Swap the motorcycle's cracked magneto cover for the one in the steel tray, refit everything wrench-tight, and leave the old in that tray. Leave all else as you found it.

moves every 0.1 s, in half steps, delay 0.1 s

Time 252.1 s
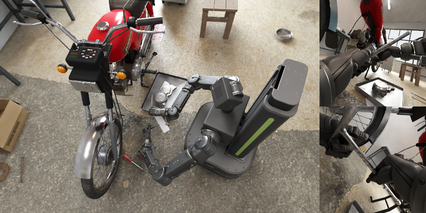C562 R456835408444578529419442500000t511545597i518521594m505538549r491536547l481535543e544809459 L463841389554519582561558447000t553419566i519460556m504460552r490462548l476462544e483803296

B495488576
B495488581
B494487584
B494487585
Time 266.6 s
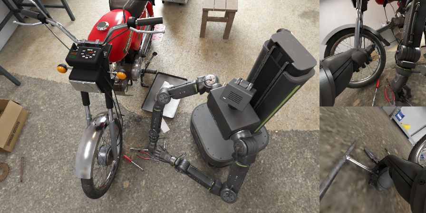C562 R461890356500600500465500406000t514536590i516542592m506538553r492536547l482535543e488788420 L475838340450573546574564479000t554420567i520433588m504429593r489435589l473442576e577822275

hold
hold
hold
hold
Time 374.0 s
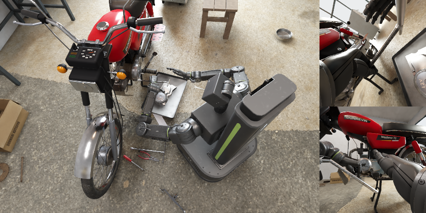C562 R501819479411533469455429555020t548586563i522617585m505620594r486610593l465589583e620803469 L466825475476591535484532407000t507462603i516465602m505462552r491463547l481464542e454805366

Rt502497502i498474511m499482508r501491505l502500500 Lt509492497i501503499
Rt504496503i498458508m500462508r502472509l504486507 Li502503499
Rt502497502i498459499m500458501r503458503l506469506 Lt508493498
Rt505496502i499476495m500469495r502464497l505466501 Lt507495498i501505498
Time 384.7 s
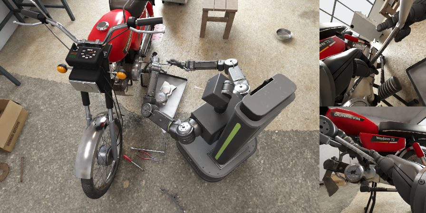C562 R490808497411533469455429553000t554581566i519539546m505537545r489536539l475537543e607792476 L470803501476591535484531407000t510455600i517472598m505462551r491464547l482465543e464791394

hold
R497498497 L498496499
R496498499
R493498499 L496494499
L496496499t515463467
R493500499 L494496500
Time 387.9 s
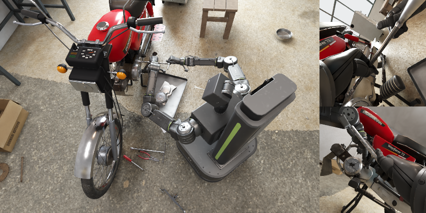C562 R490808502414550491449415513000t544590556i519540548m505538545r490536539l477531542e605787478 L468803502476591535483531407000t510455600i517472598m505462550r491464547l482465543e464791394

R494490516574502482500 Lt514464468
R494488516579504479500
R494484516584504477500l497508494
R494484516585506479500
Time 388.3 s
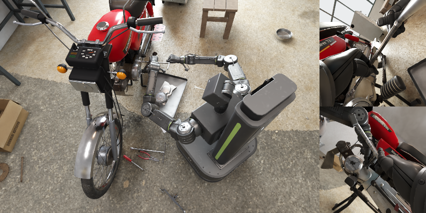C562 R490807504415552498448415498000t541593552i519541550m505538545r490535540l479528544e604785478 L468802502476591535483531407000t510455600i517472598m505462550r491464547l482465543e464790394

R494488513575506481500 L497504495501500498500
hold
Lt513464468i507526472
L497492497t514464469i507526473
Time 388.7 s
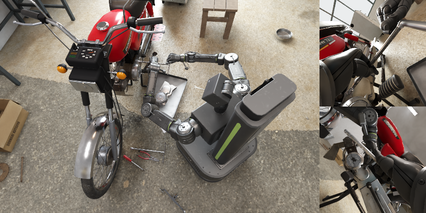C562 R490805506418555514443421476000t552585562i519539547m505538545r490536539l476535538e605782479 L468804501476591534484531406000t510455600i517473597m505462549r491464547l482465543e464791394

R493502502l499501499
Lt514465470i508527471
hold
Rl499501499
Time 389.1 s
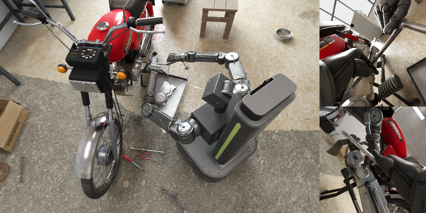C562 R490804506419556519441425470000t552583564i519539547m505538545r489536539l476536538e606780480 L468804502476590535484532407000t510454600i517472598m505462549r491464547l482465543e464792394

R491498498511502496500 Lt512469477i506524477m500500503r500500499
R488488492521502494500m500502499r500502499 Lt512475483i505519484
R487482491525502493500i500499500m500500501r500499501l500499502 Lt511481489i503514490l500499499
Ri499500516m500499519r501497518l501498515 Lt511487494i502508495
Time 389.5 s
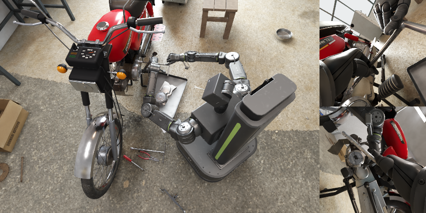C562 R490803506420556523440428465000t553583564i519539547m505537544r490536539l476535537e606780480 L468804501476590535484532407000t510456601i517472598m505462549r491464547l482465543e464792394

Ri500514535m499514540r501509538l500508531 Lt508489496i501504498
Ri500526538m499532545r499531546l498521535 Lt508490497i501503499l500500501
Ri501528525m499533530l496527525 Lt508491497i500501500
R496500499503502500500t501499502i501517509m500523512l498516510 Lt509492498i500501500
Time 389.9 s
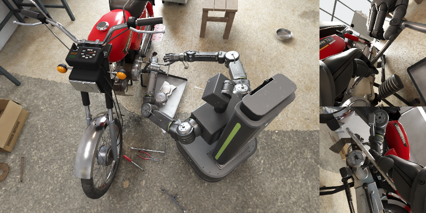C562 R489802506421556526438431462000t554581566i519553583m504554587r490549582l475545571e605778480 L468804501476590535484532407000t509458602i516470600m505461551r491464546l481464542e464792393

R498500499i501509502m500510503r499510503l499508502 Lt509494499i500501500
Rt501498502
Rt500499501m500502500 Lt508495499i500501500
Rt502498501
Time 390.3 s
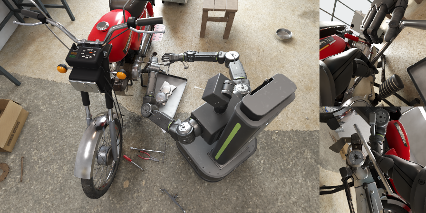C562 R489802506422556527438431462000t554581568i520567588m504570593r489565589l474558576e605778480 L468804501476590535484532407000t508458602i516469601m505461551r491464546l481464543e464791394

R501494496t501499500 Lt509496499
R504484490t501499500
R510470482t501499500
R517456475t501499500
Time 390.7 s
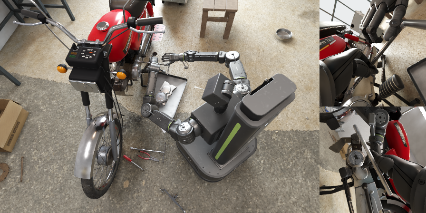C562 R489801505422556527438431462000t554580568i520567588m504570593r489566589l474558576e606778480 L468804501476590535484532407000t509460603i516468601m505461551r491464546l481464543e464791394

R532446472
R549442471t500501499 Lt508495499
R556446472
R552454477
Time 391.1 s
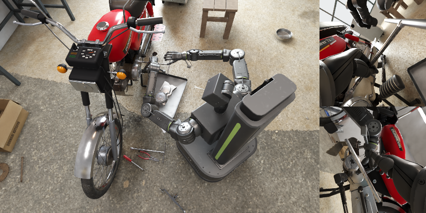C562 R495792501422556528438431462000t555580567i520567588m504570593r489566589l474558576e613774480 L468803501476590535484532407000t509460602i516468601m505461551r491464546l481464543e464791394

R536468483t499500500
R519482490
hold
hold
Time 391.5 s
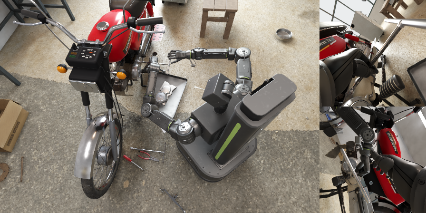C562 R501787498421556527438431462000t554580567i520567588m504570593r489566589l474558576e621769479 L468803501476590535484532407000t509460603i516468601m505461551r491464546l481464543e464791394

hold
Ri500501501
Rt500501499i500507504m500503502r500501500
Rt498503498i501524508m500517507r500509505l499502502
Rt498504497i501538503m500537505r498526508l498514507
Rt497504498i502542490m500549494r497543500l496529506
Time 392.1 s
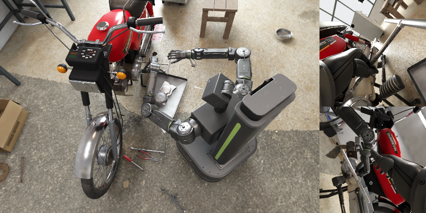C562 R501787498421556527438431462000t553582566i520583595m504581599r489571592l473559578e621769479 L468803501476590535484532407000t509460603i516468601m505461551r491464546l481464543e464791394

Rt496504497i502529486m500539487r497542491l494538495
Rt494504498r498527488l495530489
Ri500503497m500505495l498512493 Lt507495499
Rt498499503i500496504m500495504l499503497 Lt506495499i501503499
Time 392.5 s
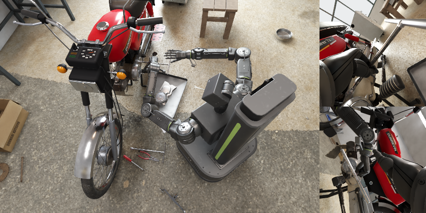C562 R501787498421556527438431462024t548586563i522619583m504626588r485617586l467599575e621769479 L468803501476590535484532407000t508460603i516468601m505461551r491464546l481464543e464791394

Rt498493509i501491508m500455518r501479513l500493505
Rt493487513i502482514m501416498r504434511l505465513
Rt485483513i502480514m501418464r506415478l512436495
Rt483486508m498453449r505438454l514441468 Li502504498
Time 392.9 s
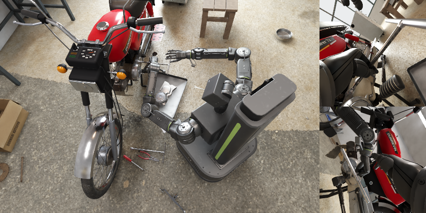C562 R501787498421556527438431462000t542578574i524606594m508561601r488574602l469578586e621769479 L468803501476590535484532407000t507461603i516468601m505462551r491464546l481464543e464791394

Rt489491503r502477453l513468462 Lt506494498
Rt494496501i500495503m501499490l506494476
Rt499498501m500500496
R500498500502500501500t500498501l500500497 Lt506494499
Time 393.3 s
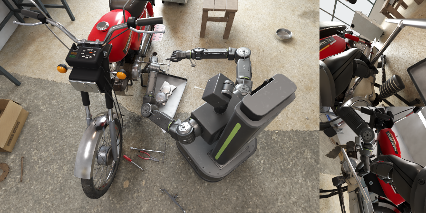C562 R501787498421556527438431462000t528567579i524594601m505533556r491532550l482531550e621769479 L468803501476590535484532407000t507461602i516469601m505462551r491464546l481464543e464791394

R502504504506500511500t500498500i500499500 Lt507494499
R504510511516500522500t500499500 L499496502i501503499
R505518518519500530500l500500498 Lt508494499
R506518521524500534500e495588485 Li501502499
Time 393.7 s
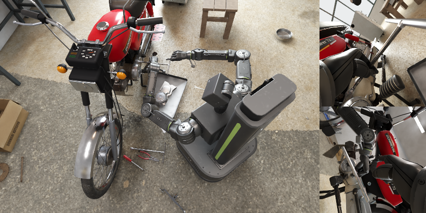C562 R501788499418549529443429458000t528566579i524592602m504534554r491532549l481531548e621774479 L468803501476590535484532407000t507461603i516469601m505462551r491464546l481464543e464791394

R506520521522500535500
R504520514521500534500l500501499
R499530489505502525500 Lt509494498
R493542457487502518500
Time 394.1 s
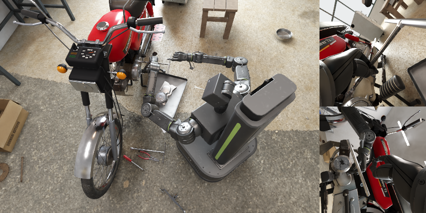C562 R502791502410528534458425449000t528566579i524592602m504534554r491532549l481531546e620788476 L468803502476590535484532407000t507461603i516469601m505462551r491464546l481464543e464791394

R488564431474500509500
R486586424468500506500
R491606447468500506500
R497616476468500506500
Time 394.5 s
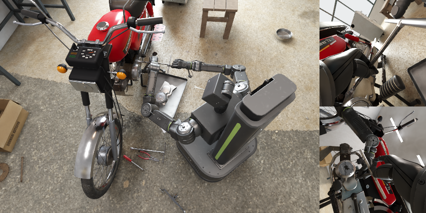C562 R500803492409527530462416461000t528566579i524592602m504534554r491532549l481532546e620801471 L468803502476590535484532407000t508460602i516469601m505462551r491464546l481464543e464791394

R504608520468500506500
R511594552468500506500
R515558580468500506500i500496502
R519520591469500505500 L500494500
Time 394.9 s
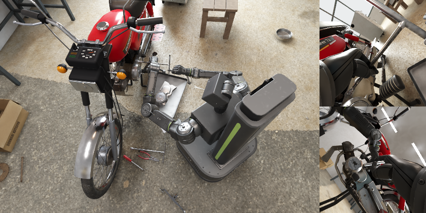C562 R500820495407528525466409478000t528566579i525595601m504534554r491532549l481532546e616810465 L468803502476590535484532407000t508461602i516469601m505462551r491464546l481464543e464791394

R517474587468500504500i499496501
R515436571468502504500
R507408538466502505500
R500392503468502506500
